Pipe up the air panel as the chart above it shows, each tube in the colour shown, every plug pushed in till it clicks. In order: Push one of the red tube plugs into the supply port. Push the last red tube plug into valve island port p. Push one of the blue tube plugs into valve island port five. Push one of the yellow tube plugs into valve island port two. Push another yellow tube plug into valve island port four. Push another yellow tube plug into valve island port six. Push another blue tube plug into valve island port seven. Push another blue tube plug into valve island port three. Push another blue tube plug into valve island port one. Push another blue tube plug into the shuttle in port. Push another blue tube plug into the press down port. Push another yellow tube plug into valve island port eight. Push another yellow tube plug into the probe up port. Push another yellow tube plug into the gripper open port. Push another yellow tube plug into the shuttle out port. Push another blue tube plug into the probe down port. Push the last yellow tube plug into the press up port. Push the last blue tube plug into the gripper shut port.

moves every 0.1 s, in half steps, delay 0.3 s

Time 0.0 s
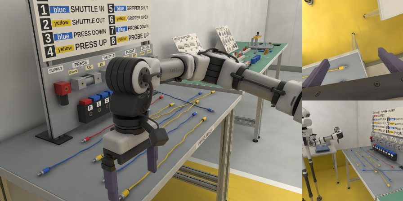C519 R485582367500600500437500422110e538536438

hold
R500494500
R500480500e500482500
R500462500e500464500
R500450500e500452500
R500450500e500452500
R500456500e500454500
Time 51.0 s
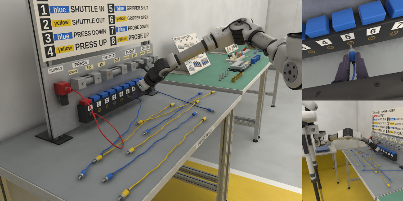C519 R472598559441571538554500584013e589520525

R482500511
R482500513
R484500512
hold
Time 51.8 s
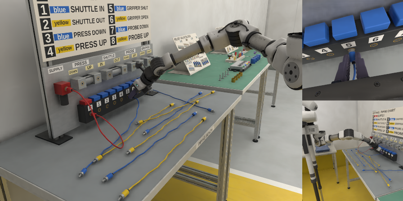C519 R469598561441572538554500584013e585521525

hold
hold
R502498498500500500514
R502498498500500500508
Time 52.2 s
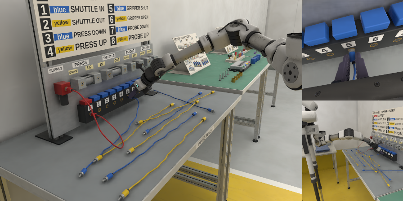C519 R469598561441571538554500584013e585520524

hold
hold
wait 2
R500502500
hold
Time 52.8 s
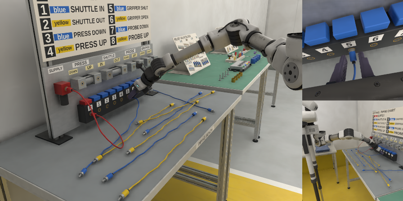C519 R470598560441571538554500584021e586520524

hold
R511486494
R523468483498498498500e534482503
R539450470499490496500e556478507
R549444457497480495500e576478508
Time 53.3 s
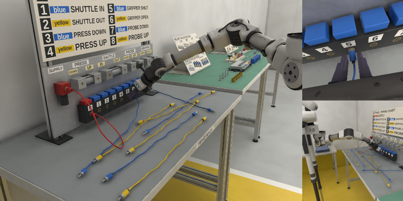C519 R470598560441571538554500584021e586519525

R559440449497468495500e590484508
R562438443497462495500e600498508
R562438439499460496500e599502504
R561442435499458496500e587500498
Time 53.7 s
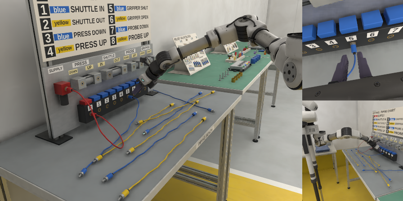C519 R480587552439573530543500590021e601515526

R562446431499458496500e582502495
R560452427498458498500e578510494
R555466420498458500500
R546488418500458500500
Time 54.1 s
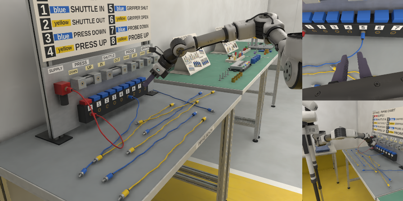C519 R493575539435575511517499599021e619515526

R513530431500458500500
R481568454498458502500
R457590479498458502500
R450592498497458504500
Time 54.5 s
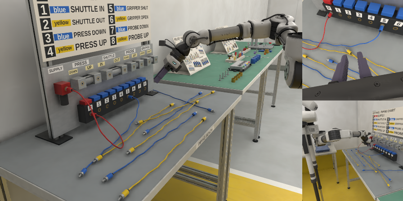C519 R501572524435575493488499599021e629520526

R448588506497460504500
R449584512497460506500
R455574513499460506500
R464566512499462506500
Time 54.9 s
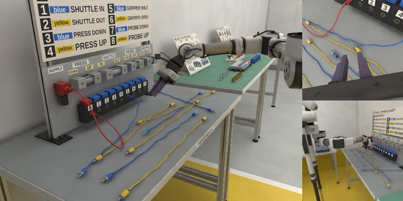C519 R493588522438574475463500593021e618542530

R477552506499472504500
R487542504498482502500
R496524501
hold
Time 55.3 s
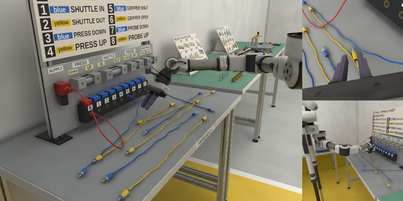C519 R485603524444571457439500580021e604557529

R500500500502500500500
hold
hold
hold
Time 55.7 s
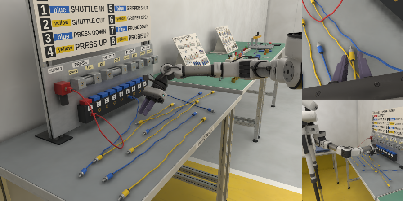C519 R484607524446571454435500576021e602559529

R495504493500494500504
R490512484500488500500
R485518477500480500500
R487522480500474500500
R492524487500472500500
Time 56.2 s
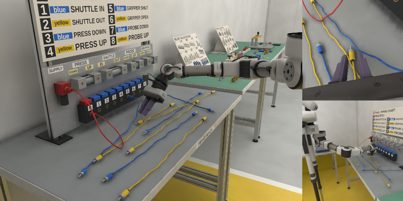C519 R483608523447571453433500574022e600560528

R497526493500474500500
R500524498500484500500
R500518500500492500500
R500510500
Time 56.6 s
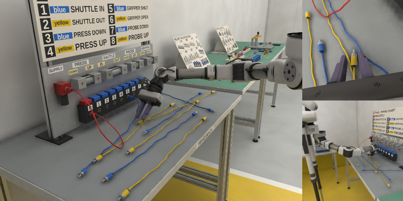C519 R481613520458571444420500560025e591563526

hold
hold
R500502500500500500474
hold
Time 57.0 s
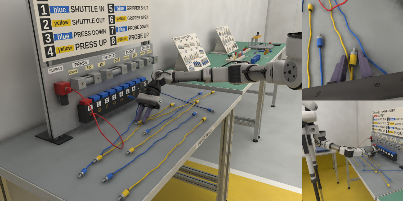C519 R481615520460571442418500557025e590564525

hold
hold
hold
hold
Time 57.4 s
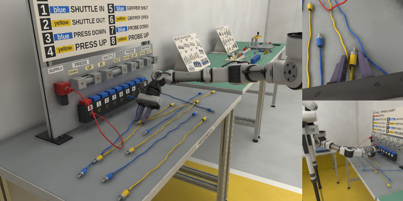C519 R481615520460571442418500557017e590564525

hold
hold
R500482500
R500464500500504500500
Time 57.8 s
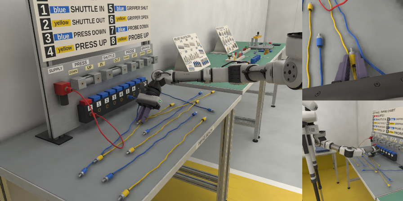C519 R481615520460571442418500557013e590564525

R498458500500516500500
R496466499500528500500
R496476501500536500500
R494480501500538500500
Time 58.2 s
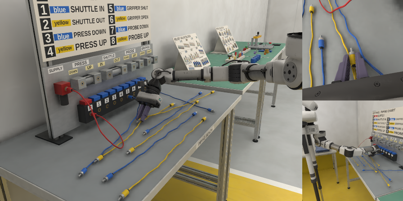C519 R481610520457571444420500561013e592561527

R494482501500536500500
R492484501500536500500
R490484500500538500500
R488482500500538500500
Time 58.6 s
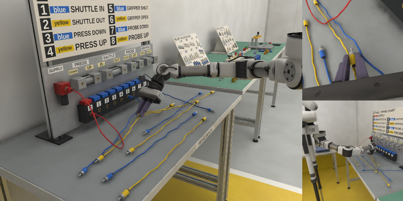C519 R480606520445571457438500579013e600558529

R484482499500536500500
R480482499500536502500
R476486500500538500500
R476486500500538500500e480418499
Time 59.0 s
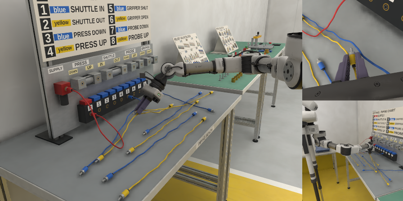C519 R478603520436571470458500591013e604550530

R476486500500538500500e466420495
R476488500500538500500e467426491
R474490498500536500500
R472492499500536500500
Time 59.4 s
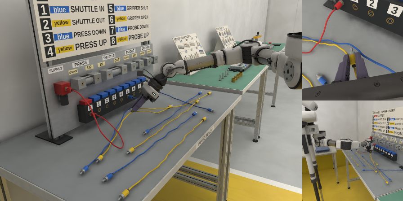C519 R472599520430571491486499599013e601535530

R471494501498538500500
R471494503498540500500
R471498505500540500500
R471500503500538502500
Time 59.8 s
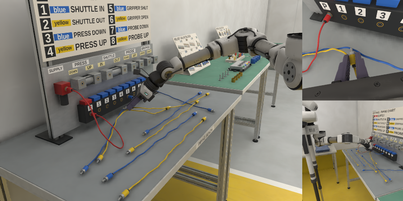C519 R468598520430571506508499600013e593529528

R471504503500538502500e449514488
R470504507500538500500e448514485
R468504513502532500500e446512483
R463506514500526500500
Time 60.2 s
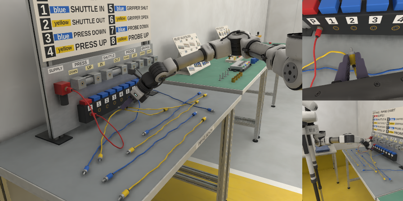C519 R462597521433571524534500594013e584533526

R465504517500516500500
R471502514
R486500510
hold
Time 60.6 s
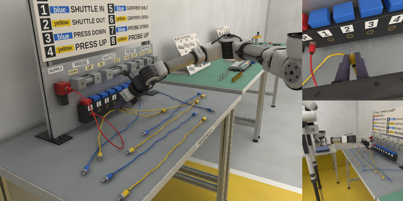C519 R455598523440570538553500585013e574535523

hold
hold
hold
R500500502
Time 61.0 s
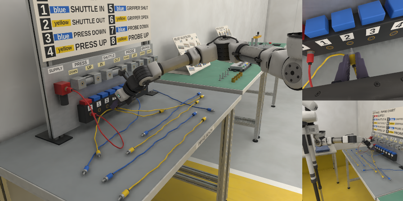C519 R452598525440570539554500584013e572536522

hold
hold
hold
hold
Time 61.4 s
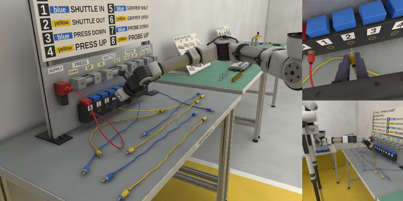C519 R452598525440570538554500584013e572536522

hold
hold
hold
hold
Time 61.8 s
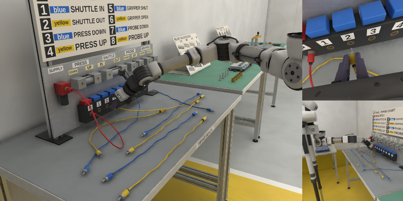C519 R452598525440570538554500584013e572536522

hold
R493502505
R488502510
R484502512
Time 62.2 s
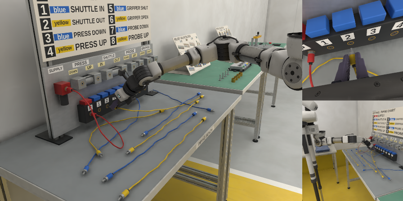C519 R452598525440570538554500584013e572536522

R484500512
R484500510
R484500512
R482502511
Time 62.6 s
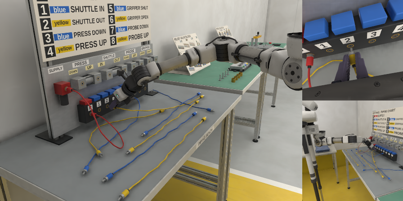C519 R450599527440571538554500584013e570537521

R482502513
R484502512
hold
R497500504
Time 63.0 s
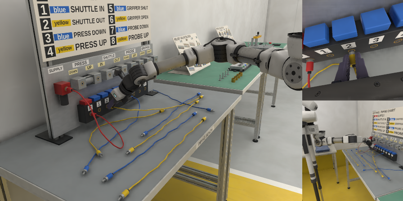C519 R447599528441571538554500584013e568537520

R502500498
R504500499
hold
hold
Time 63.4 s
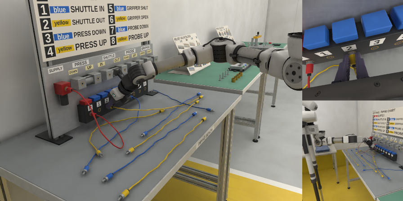C519 R447599529440571538554500584013e569537520

hold
hold
R504500499500500498514
R504500499500500498508
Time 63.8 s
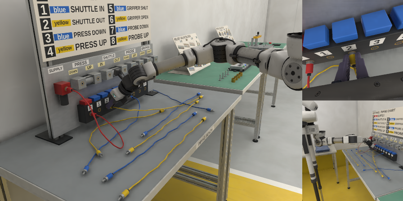C519 R447599529440570538554500584013e569537520

hold
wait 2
R500500498
hold
hold
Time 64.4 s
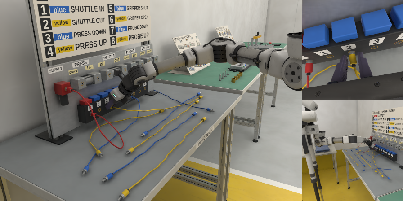C519 R447599529440570538554499584021e569537521

hold
R509484493
R520468489500502500500
R530450493500510500500
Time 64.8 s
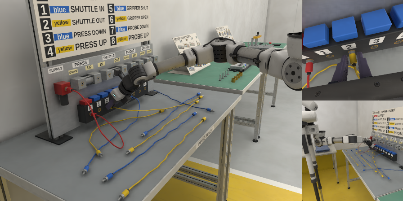C519 R447599528440571538554499584021e569537520

R532444501500520500500e516460503
R533438507500530500500e507456497
R537438512498536500500e497454491
R540440517498540500500
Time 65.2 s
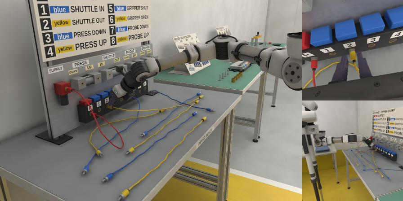C519 R452592527442570541557499582021e572531522

R543444519500542500500
R545450519500542500500
R549456522500540498500
R553464525500540498500
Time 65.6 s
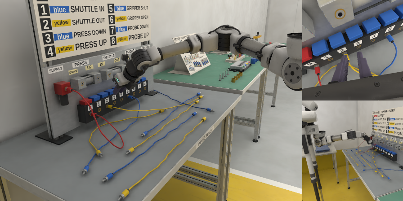C519 R459579530454571554576500565021e572523520

R558474528500540500500
R560488528500542500500
R562500530500542500500
R558514528500540498500
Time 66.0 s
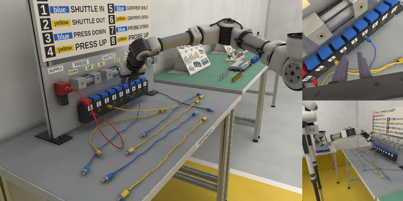C519 R470571534471571565591500541021e573518519

R556524527500540498500
R553534523500540498500
R549540522500542500500
R545548519500540500500
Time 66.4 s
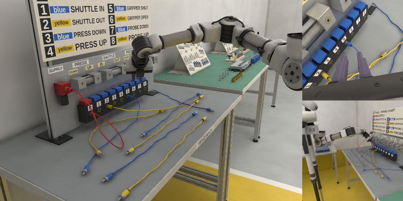C519 R482571540490571570599500514021e574518520

R542550517500540500500
R540554515500540500500
R536556514500540500500e477524494
R534560514500540498500e473516490
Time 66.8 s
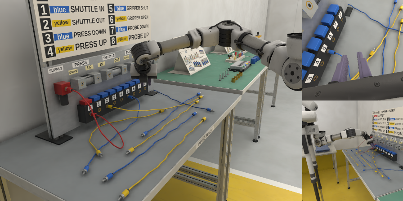C519 R493581545513571570598500482021e572523520

R531558511500540498500e470508485
R527556508500540500500e466512484
R523552508500540500500e472526487
R519548507500540500500
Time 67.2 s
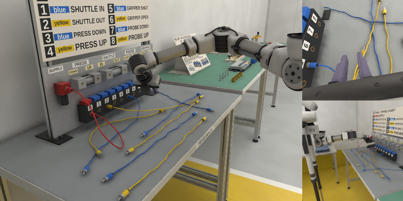C519 R499591547530570564591500458021e567527518

R515546505500538500500e472534485
R510540502500528500500e476524486
R504530499500518500500e482512487
R502518498
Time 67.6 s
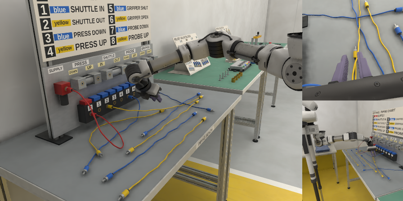C519 R504603549549570552573500432021e561534516

hold
hold
hold
hold
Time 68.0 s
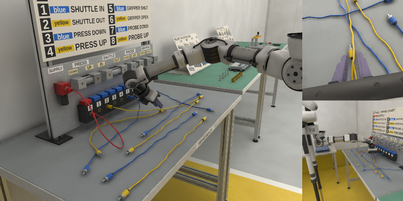C519 R505607549553570548567500426021e558536514

hold
R500500502
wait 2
R498500500
hold
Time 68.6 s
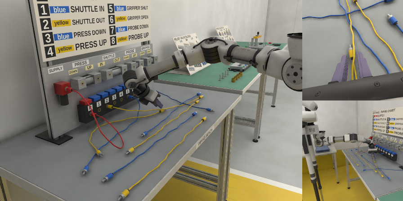C519 R505607549553570548568500426021e558536514

hold
R508500515
R518502529
R524502540
R524504542
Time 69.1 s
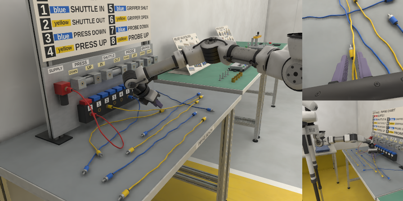C519 R504607549552570548568500426021e558536514

R524506542
R526512541
R525520536500498502500
R523526530
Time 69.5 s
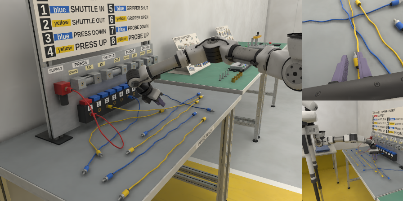C519 R509608557553570548567500426021e562536516

R522528512
R516528490
R502518474
R487508466
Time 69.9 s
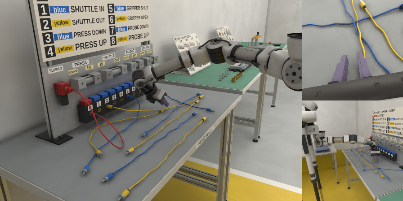C519 R514612564552571548568500427021e566538519

R474502463
R467502466
R470500475
R479500482
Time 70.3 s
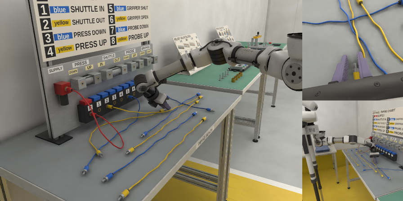C519 R513615559551571548568500427021e565538518

R489498490
hold
hold
R500500500500498500478
